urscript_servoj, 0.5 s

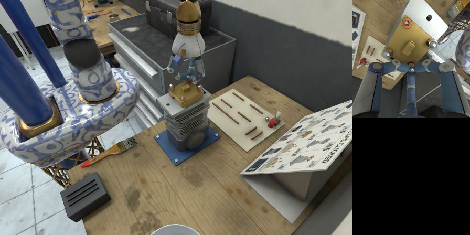R joints 102 9 56 116 -9 60 -138, 293 -278 261, 0 1 -100, -10 99 1, 11, tips 0 -13 133, 12 7 132, -12 7 133. Torso joints 577. Base. Camera -11 -678 622, 36 58 -73, 82 -57 -4
servoj([1.7823, 0.1633, 0.9837, 2.0194, -0.1493, 1.0406, -2.4027])
rq_move(234)
set_thumb([0.000, -0.013, 0.133])
set_index([0.012, 0.007, 0.132])
set_middle([-0.012, 0.007, 0.133])
set_torso([0.577])
set_base([0.000, 0.000, 0.0000])

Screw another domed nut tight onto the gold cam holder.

servoj([1.6212, 0.1381, 0.7992, 2.0161, -0.1086, 1.0394, -1.3963])
rq_move(255)
set_thumb([0.000, -0.010, 0.130])
set_index([0.007, 0.004, 0.129])
set_middle([-0.006, 0.004, 0.130])
